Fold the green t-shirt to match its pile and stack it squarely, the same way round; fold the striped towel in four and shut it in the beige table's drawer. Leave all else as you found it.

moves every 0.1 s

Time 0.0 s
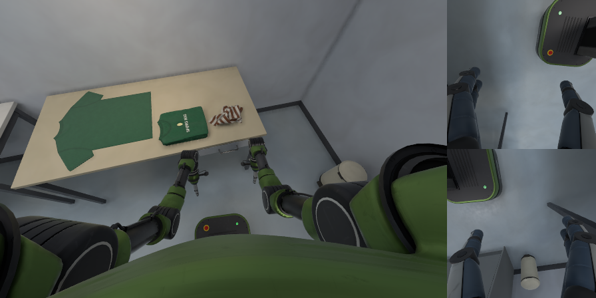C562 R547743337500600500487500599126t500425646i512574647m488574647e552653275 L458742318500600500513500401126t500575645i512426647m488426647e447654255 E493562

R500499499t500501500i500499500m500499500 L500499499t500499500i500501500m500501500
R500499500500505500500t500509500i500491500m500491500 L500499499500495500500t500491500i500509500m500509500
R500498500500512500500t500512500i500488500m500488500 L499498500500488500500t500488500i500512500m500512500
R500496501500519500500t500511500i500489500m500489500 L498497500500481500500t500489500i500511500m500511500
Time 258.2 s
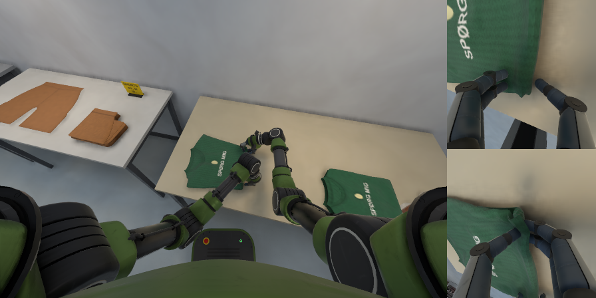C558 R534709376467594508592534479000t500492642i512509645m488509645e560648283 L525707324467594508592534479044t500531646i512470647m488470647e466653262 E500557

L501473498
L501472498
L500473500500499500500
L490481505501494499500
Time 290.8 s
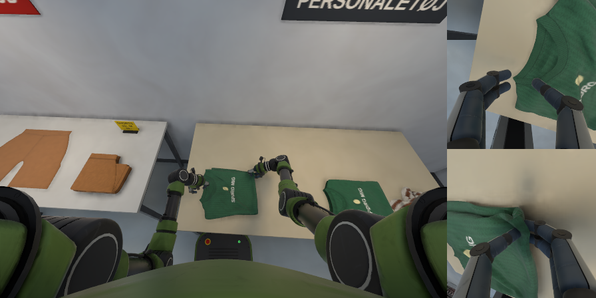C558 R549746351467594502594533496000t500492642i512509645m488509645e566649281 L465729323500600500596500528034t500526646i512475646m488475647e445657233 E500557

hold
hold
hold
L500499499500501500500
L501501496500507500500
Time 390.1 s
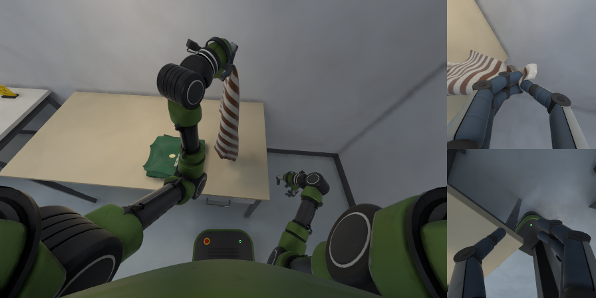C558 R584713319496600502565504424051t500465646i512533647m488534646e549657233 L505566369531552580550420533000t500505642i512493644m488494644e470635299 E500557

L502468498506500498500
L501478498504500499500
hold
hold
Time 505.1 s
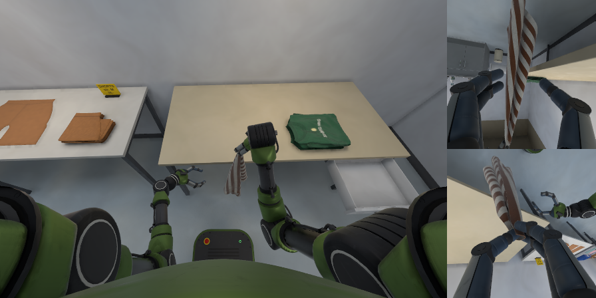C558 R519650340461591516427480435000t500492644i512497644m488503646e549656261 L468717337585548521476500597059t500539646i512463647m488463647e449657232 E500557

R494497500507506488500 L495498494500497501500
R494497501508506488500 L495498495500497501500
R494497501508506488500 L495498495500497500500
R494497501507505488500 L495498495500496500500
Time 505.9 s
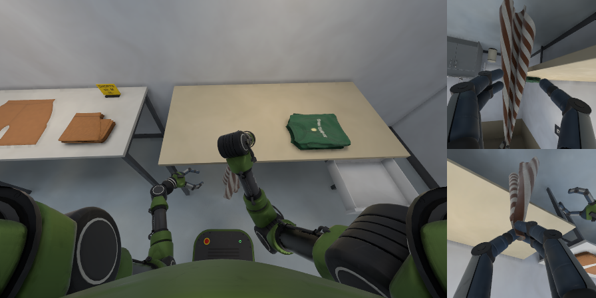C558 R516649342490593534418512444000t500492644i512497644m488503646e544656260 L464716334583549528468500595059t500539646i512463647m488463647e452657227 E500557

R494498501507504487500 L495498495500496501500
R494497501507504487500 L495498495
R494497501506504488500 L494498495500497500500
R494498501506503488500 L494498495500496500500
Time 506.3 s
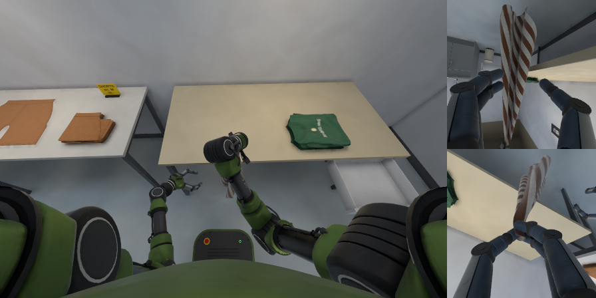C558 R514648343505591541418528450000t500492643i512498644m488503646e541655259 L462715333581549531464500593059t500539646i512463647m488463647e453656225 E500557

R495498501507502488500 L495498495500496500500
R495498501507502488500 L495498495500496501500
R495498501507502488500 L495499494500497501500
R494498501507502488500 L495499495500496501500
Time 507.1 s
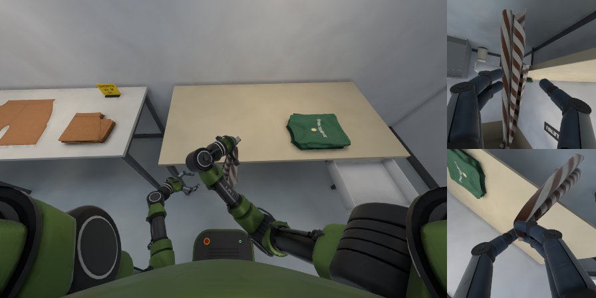C558 R511647345531578554428556459000t500492643i512498644m488503646e538655258 L458715330578550538456500590059t500539646i512463647m488463647e456655220 E500557

hold
hold
hold
hold
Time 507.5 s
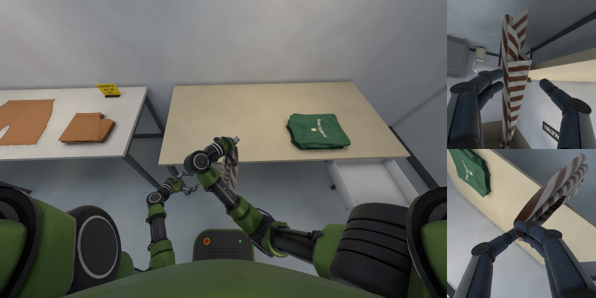C558 R510647345534576556430560461000t500492643i512498644m488503646e538655258 L458715330577550539455500589059t500539646i512463647m488463647e456655220 E500557

hold
hold
R502499498 L501499499
hold
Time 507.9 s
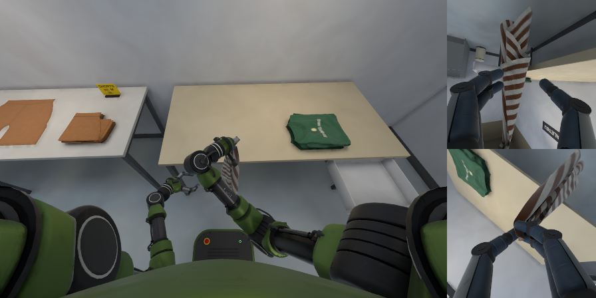C558 R510647345534576556430560461000t500492643i512498644m488503646e538655258 L458715330577550539455500589059t500539646i512463647m488463647e456655220 E500557

hold
hold
hold
hold
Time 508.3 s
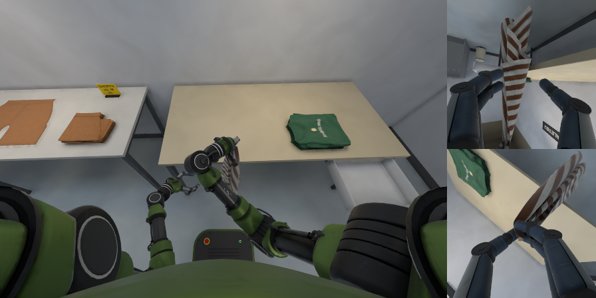C558 R510647345534576556430560460000t500492643i512498644m488503646e538655257 L458715330577550539455500589059t500539646i512463647m488463647e456655220 E500557

hold
hold
hold
hold
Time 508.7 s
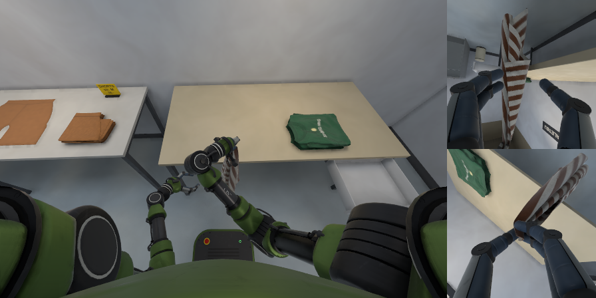C558 R510647345534576556430560461000t500492643i512498644m488503646e538655257 L458715330577550539455500589059t500539646i512463647m488463647e456655220 E500557

hold
hold
hold
hold
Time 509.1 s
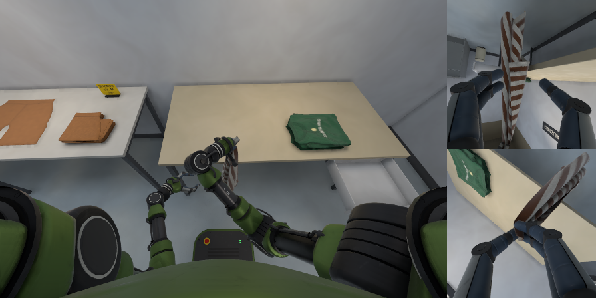C558 R510647345534576556430560461000t500492643i512498644m488503646e538655257 L458715330577550539455500589059t500539646i512463647m488463647e456655220 E500557

hold
hold
hold
hold
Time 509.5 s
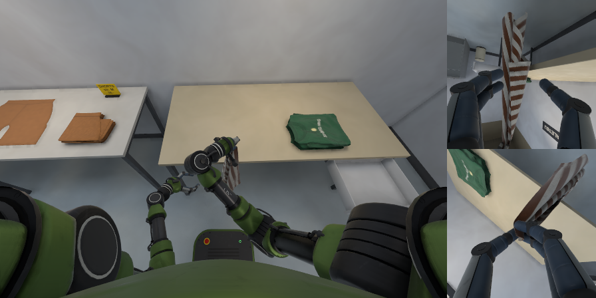C558 R510647345534576556430560461000t500492643i512498644m488503646e538655257 L458715330577550539455500589059t500539646i512463647m488463647e456655220 E500557

hold
hold
hold
hold
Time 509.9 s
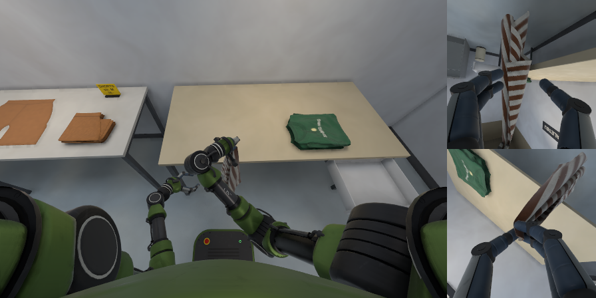C558 R510647345534576556430560461000t500492643i512498644m488503646e538655257 L458715330577550539455500589059t500539646i512463647m488463647e456655220 E500557

hold
hold
hold
hold
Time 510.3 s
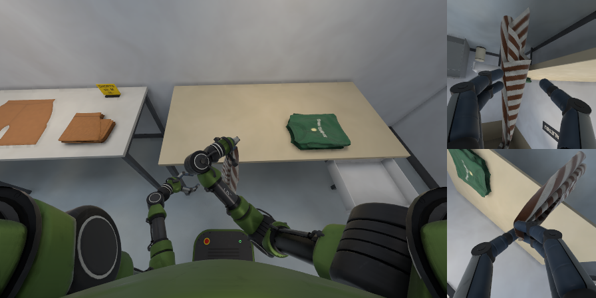C558 R510647345534576556430560461000t500492643i512498644m488503646e538655257 L458715330577550539455500589059t500539646i512463647m488463647e456655220 E500557

hold
hold
hold
hold
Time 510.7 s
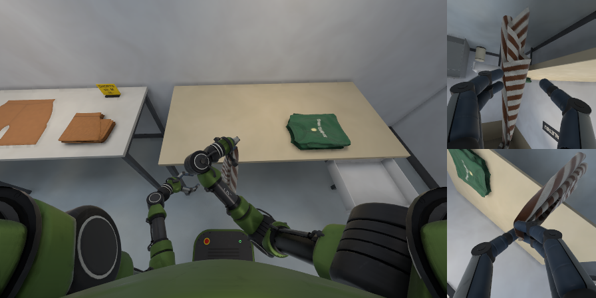C558 R510647345534576556430560461000t500492643i512498644m488503646e538655257 L458715330577550539455500589059t500539646i512463647m488463647e456655220 E500557

hold
hold
hold
hold
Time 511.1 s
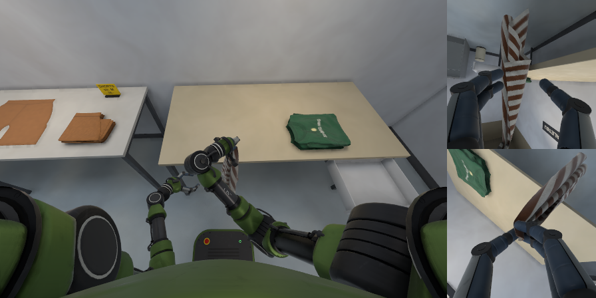C558 R510647345534576556430560461000t500492643i512498644m488503646e538655257 L458715330577550539455500589059t500539646i512463647m488463647e456655220 E500557

hold
hold
hold
hold
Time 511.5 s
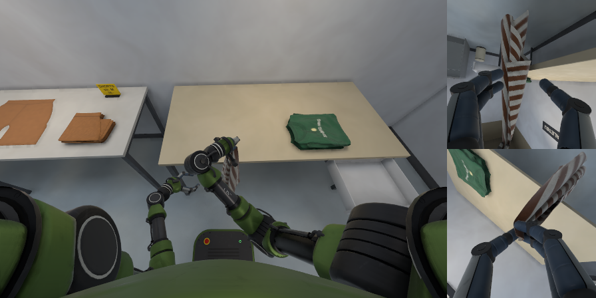C558 R510647345534576556430560461000t500492643i512498644m488503646e538655257 L458715330577550539455500589059t500539646i512463647m488463647e456655220 E500557

hold
hold
hold
hold
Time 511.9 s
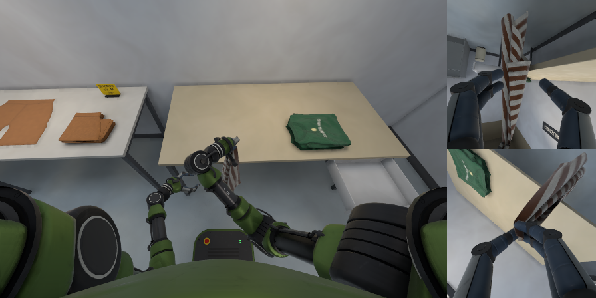C558 R510647345534576556430560461000t500492643i512498644m488503646e538655257 L458715330577550539455500589059t500539646i512463647m488463647e456655220 E500557

hold
hold
hold
hold
hold
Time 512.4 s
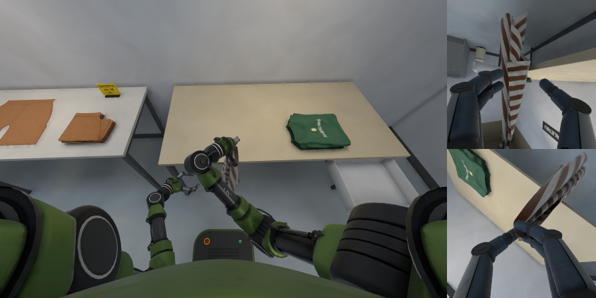C558 R510647345534576556430560461000t500492643i512498644m488503646e538655257 L458715330577550539455500589059t500539646i512463647m488463647e456655220 E500557

hold
hold
hold
hold
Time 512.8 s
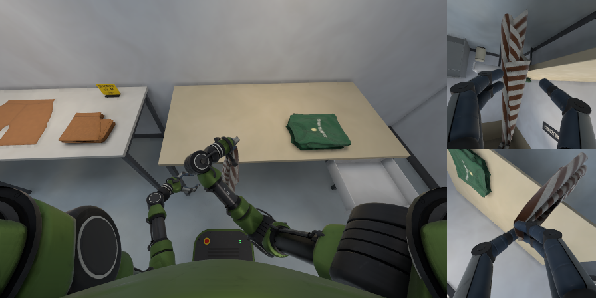C558 R510647345534576556430560461000t500492643i512498644m488503646e538655257 L458715330577550539455500589059t500539646i512463647m488463647e456655220 E500557

hold
hold
hold
hold
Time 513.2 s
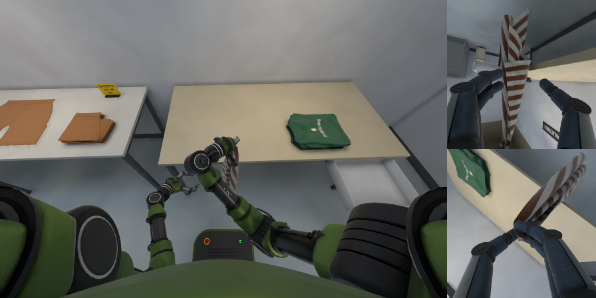C558 R510647345534576556430560461000t500492643i512498644m488503646e538655257 L458715330577550539455500589059t500539646i512463647m488463647e456655220 E500557

hold
hold
hold
hold
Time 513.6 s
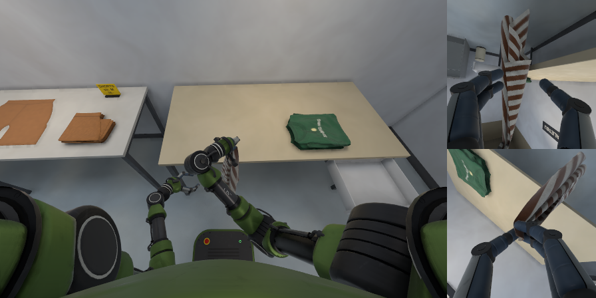C558 R510647345534576556430560461000t500492643i512498644m488503646e538655257 L458715330577550539455500589059t500539646i512463647m488463647e456655220 E500557

hold
hold
hold
hold
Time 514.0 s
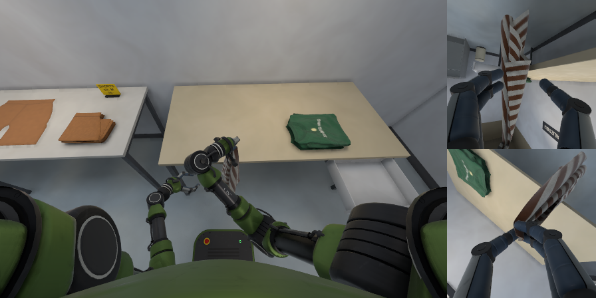C558 R510647345534576556430560461000t500492643i512498644m488503646e538655257 L458715330577550539455500589059t500539646i512463647m488463647e456655220 E500557

hold
hold
hold
hold
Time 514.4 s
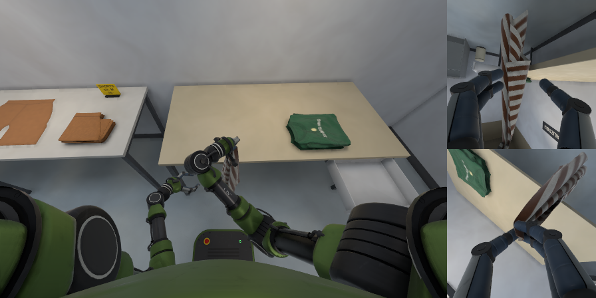C558 R510647345534576556430560461000t500492643i512498644m488503646e538655257 L458715330577550539455500589059t500539646i512463647m488463647e456655220 E500557

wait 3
L502500498500501501500
L505502496500503504500
L509505493499506507500t500499500
L512507491499508509500
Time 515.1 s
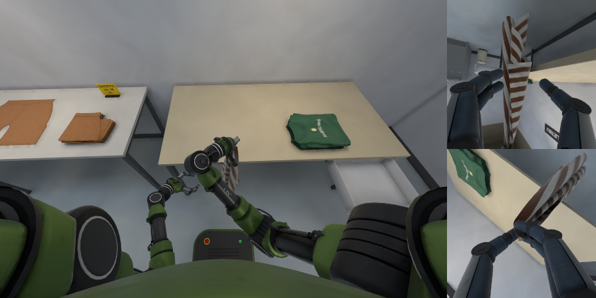C558 R510647345534576556430560461000t500492643i512498644m488503646e538655257 L459715329577553536458499591059t500539646i512463647m488463647e456655219 E500557

L513508489499509511500i500501500m500501500
L513509489499510512500
L513509489499510512500t500499500
L512509489499511512500
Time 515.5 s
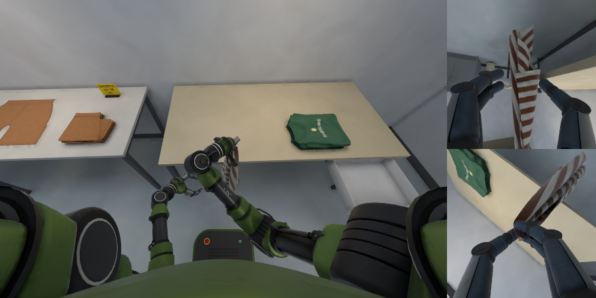C558 R510647345534576556430560461000t500492643i512498644m488503646e538655258 L463719326573563527468496595058t500538646i512463647m488463647e454654217 E500557

L512509489499511513500
L512509488499512513500i500501500m500501500
L511509488500512514500
L510508488501512514500t500495499i500503499m500503499
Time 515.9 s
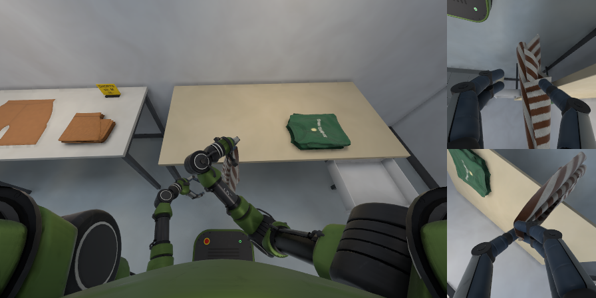C558 R510647345534576556430560461000t500492643i512498644m488503646e538655257 L467722322566573517482493598057t500538646i512464647m488464647e452654215 E500557

L510508489501513514500t500499500i500501500m500501500
L510508489501513514500t500496499i500504499m500504499
L509508489502513515500t500499500i500501500m500501500
L508507490502513515500t500500499
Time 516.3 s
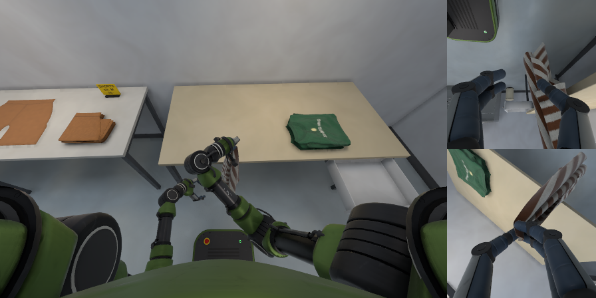C558 R510647345534576556430560461000t500492643i512498644m488503646e538655258 L470726318555583510498490599050t500534645i512467646m488467646e449654214 E500557

L507507490503514515500t500501500
L507506491503514515500
L507506492504514515500
L507505493504514515500t500496500i500503500m500503500
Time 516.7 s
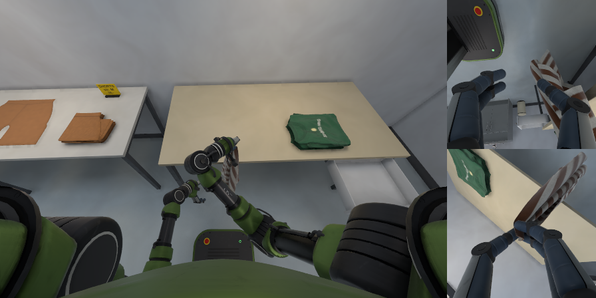C558 R510647345534576556430560461000t500492643i512498644m488503646e538655258 L471728315540591505516488598052t500535645i512466646m488466646e445653213 E500557

L506504494505515515500t500498500i500501500m500501500
L506504495505515515500t500496500i500503500m500504500
L506503496506515515500t500500501i500501500m500501500
L506502497506515515500
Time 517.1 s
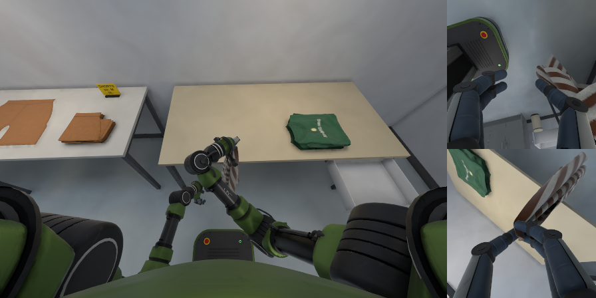C558 R510647345534576556430560461000t500492643i512498644m488503646e538655258 L473730314524597505534487593046t500532645i512468646m488469646e442653213 E500557

L506501498506515515500
L507500499507515515500
L507500500507515515500t500498499
L508499500508516514500t500499499i500501500
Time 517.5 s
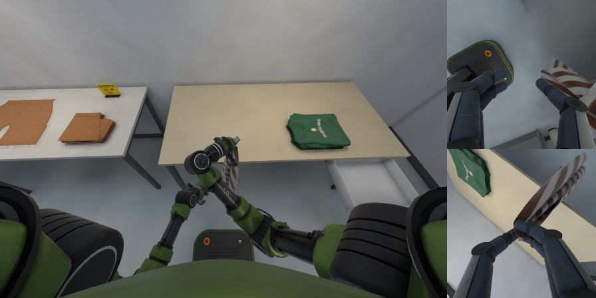C558 R510647345534576556430560461000t500492643i512498644m488503646e538655258 L475730314508599509552488585047t500533646i512468646m488469646e437653214 E500557

L508498501508516514500i500500501
L509497502508515513500t500496500i500502500m500503500
L509496503509515513500t500499500m500502500
L510496503509515513500t500496499i500504499m500503499
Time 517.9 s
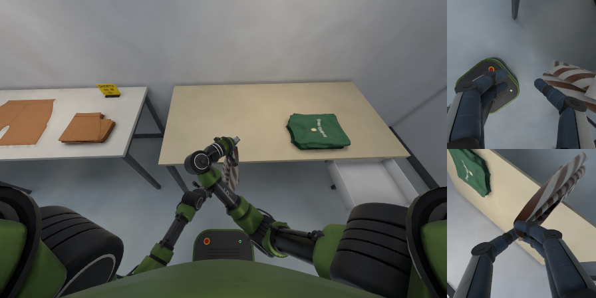C558 R510647345534576556430560461000t500492643i512498644m488503646e538655258 L477730315495598518568490573042t500530645i512470647m488470646e434653216 E500557

L511495503509515513500t500499500i500501500m500501500
L512494504510515512500t500501500
L513494504510515512500t500501500
L514493504510515511500t500501500i500501500
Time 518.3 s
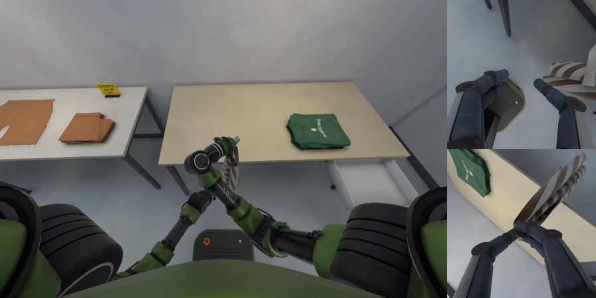C558 R510647345534576556430560461000t500492643i512498644m488503646e538655258 L480728317485594531580494559041t500529645i512471646m488471646e431654218 E500557

L515493504510515511500i500501500
L515492504510514511500t500496500i500503500m500503500
L516492504510514510500t500499500i500501500m500501500
L517491504510514510500t500496499i500503499m500503499
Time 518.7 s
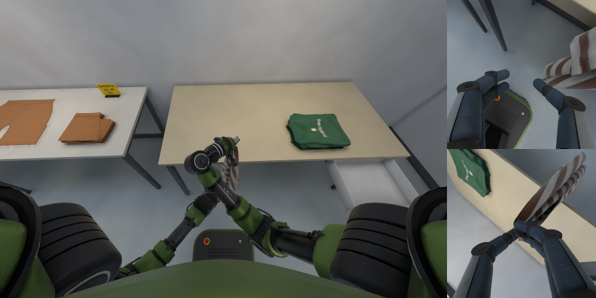C558 R510647345534576556430560461000t500492643i512498644m488503646e538655258 L485726319480588544590499544038t500528645i512473646m488473646e429654221 E500557

L517491503510514509500t500500501i500501500m500501500
L518491503510514509500m500500501
L518491502510513508500t500501501i500499501m500499501
L519491502510513508500i500500501
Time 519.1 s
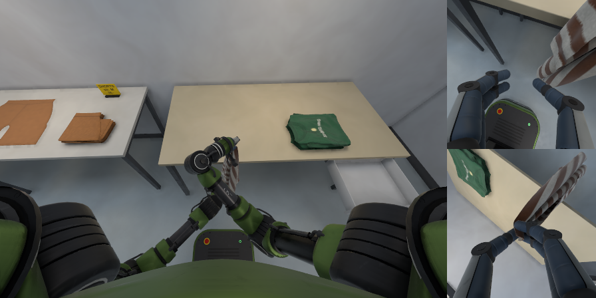C558 R510647345534576556430560461000t500492643i512498644m488503646e538655258 L490723320479580557595504530037t500527646i512473646m488473647e428654224 E500557

L518491501510512507500i500501500m500501500
L518491500510512507500i500501500
L518491500510512506500
L518491499509511506500
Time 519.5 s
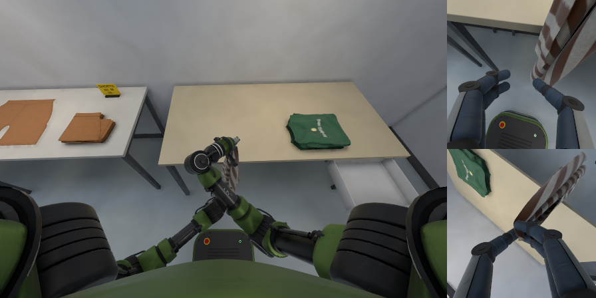C558 R510647345534576556430560461000t500492643i512498644m488503646e538655257 L496720321481571568598510517037t500527646i512474647m488474647e427655226 E500557

L517491500509510505500
L513493499506507504500
hold
L503499499
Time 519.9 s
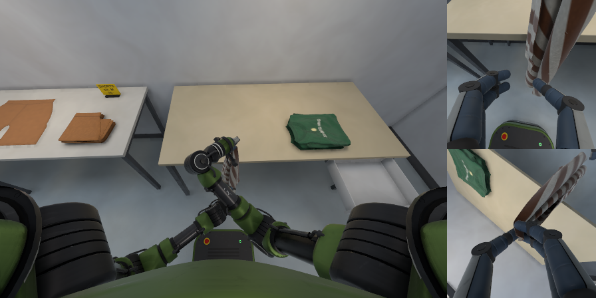C558 R510647345534576556430560460000t500492643i512498644m488503646e538655257 L501717322484564575599514509037t500527646i512474647m488474647e427655228 E500557

hold
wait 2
L501501501
L502502504
L503503507
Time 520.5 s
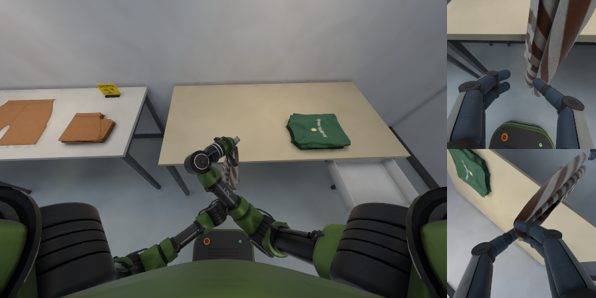C558 R510647345534576556430560461000t500492643i512498644m488503646e538655258 L501718322484564575599514509037t500527646i512474647m488474647e427655228 E500557

L503504508
L503505509
L503506510
L503507512
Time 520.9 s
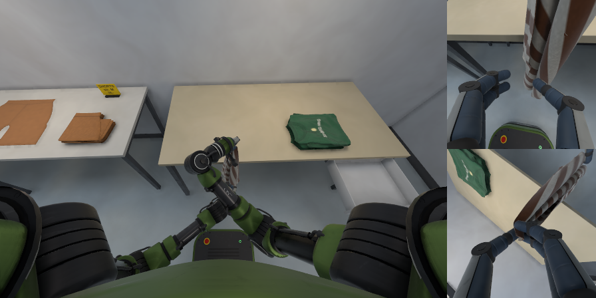C558 R510647345534576556430560461000t500492643i512498644m488503646e538655257 L502719325484564575599514509037t500527646i512474647m488474647e430656229 E500557

L503507513
L502509514
L502509515
L501510515
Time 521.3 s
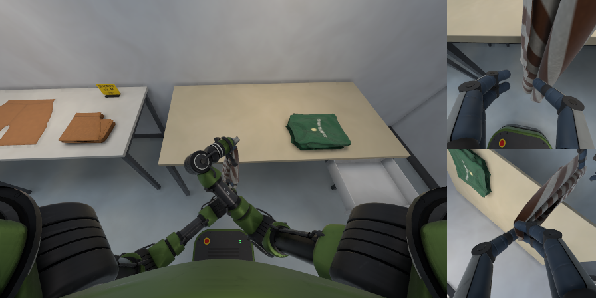C558 R510647345534576556430560461000t500492643i512498644m488503646e538655257 L503722330484564575599514509037t500527646i512474647m488474647e434657231 E500557

L500510515
L499510515
L498510515
L498509515
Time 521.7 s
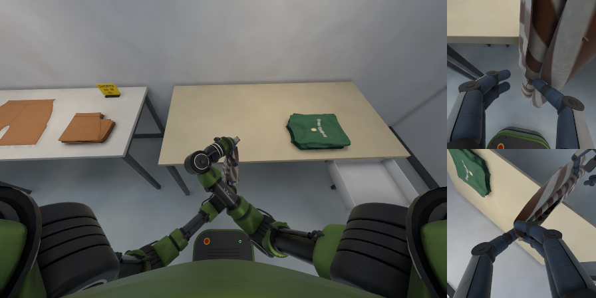C558 R510647345534576556430560461000t500492643i512498644m488503646e538655257 L502726336484564575599514509037t500527646i512474647m488474647e438657234 E500557

L498508513
L497508511
L498507510
hold
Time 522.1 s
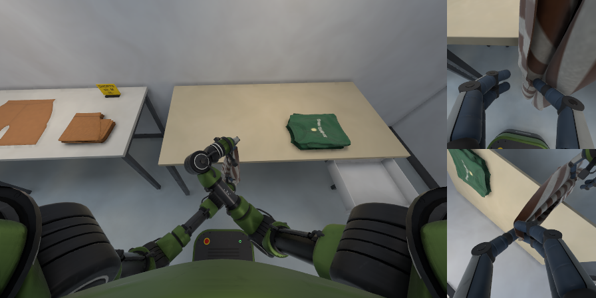C558 R510647345534576556430560461000t500492643i512498644m488503646e538655257 L501729340484564575599514509037t500527646i512474647m488474647e441658236 E500557

hold
hold
hold
hold
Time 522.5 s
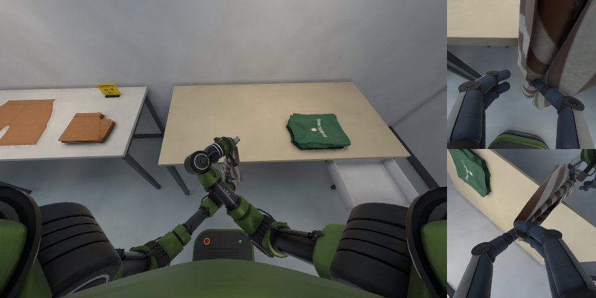C558 R510647345534576556430560461000t500492643i512498644m488503646e538655257 L501729341484564575599514509037t500527646i512474647m488474647e441658237 E500557

hold
hold
hold
hold
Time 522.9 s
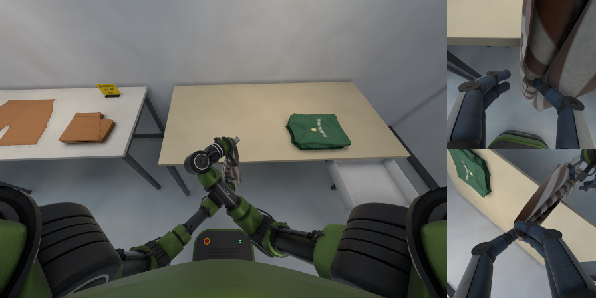C558 R510647345534576556430560461000t500492643i512498644m488503646e538655257 L501729341484564575599514509037t500527646i512474647m488474647e441658237 E500557

hold
hold
hold
hold
